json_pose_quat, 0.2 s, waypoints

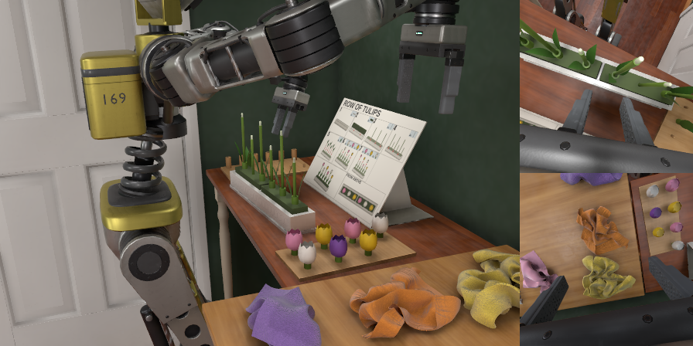R 418 -400 393, -8 0 -100, 0 100 0, 110. L 378 220 213, -37 -9 -92, -23 97 0, 39. Base. Camera -81 -1122 546, 27 91 -31, 96 -29 -4
{"right": {"position": [0.418, -0.400, 0.393], "rotation": [0.042, 0.001, -0.999, 0.001], "gripper": 0.110}, "left": {"position": [0.378, 0.220, 0.213], "rotation": [0.195, 0.115, -0.974, 0.025], "gripper": 0.039}, "base": [0.000, 0.000, 0.000]}

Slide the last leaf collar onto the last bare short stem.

{"left": {"position": [0.384, 0.249, 0.203], "rotation": [0.192, 0.191, -0.962, 0.041]}}
